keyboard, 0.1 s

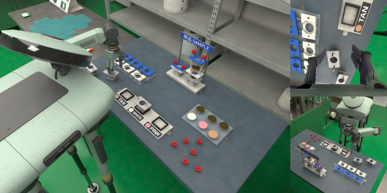R -172 771 943, 1 100 -1, -59 0 -81, 75. Base. Camera 899, 0 73 68, 100 0 0

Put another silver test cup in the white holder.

> a11 f3 w15 q1
